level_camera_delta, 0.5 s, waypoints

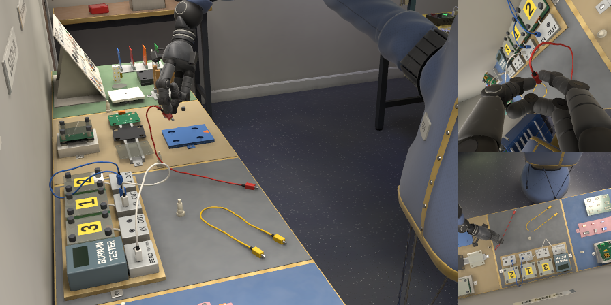R -171 509 1361, -20 77 -60, 37 63 68, 0, tips 0 -9 171, 15 16 179, -15 -25 119. Base. Camera 720, -2 42 91, 100 4 0

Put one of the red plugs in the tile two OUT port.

R417551487510473564500t500506497i500482493m500500499 B500500500
